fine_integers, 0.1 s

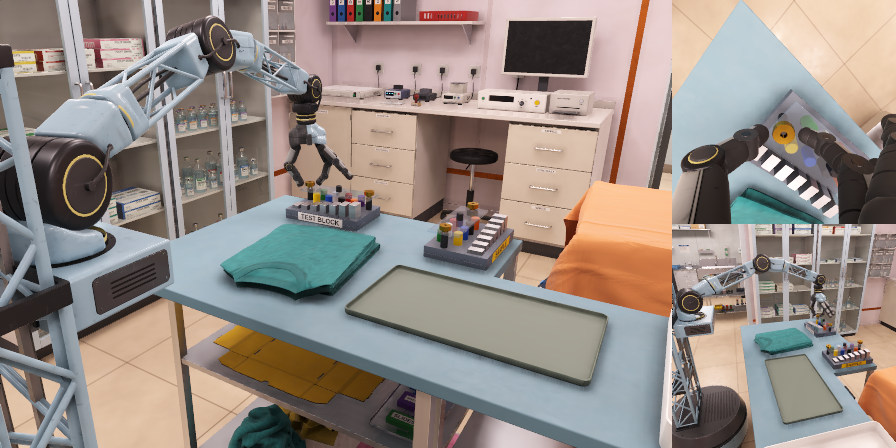R 972 129 100, 4 -3 -100, 63 -78 5, 37, tips 0 -31 175, 30 119 162, 0 29 178, -30 120 161. Base. Camera -392 -757 537, 81 47 -34, 50 -86 0
97245,12914,10003,29240,10309,387,3691,0,-3147,17548,3034,11869,16173,0,2874,17785,-3034,12038,16081,0,0,0

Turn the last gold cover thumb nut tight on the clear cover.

97306,12839,10179,27227,14737,482,3715,0,-3152,17539,3034,12332,15794,0,2891,17779,-3034,12439,15681,-5,0,3
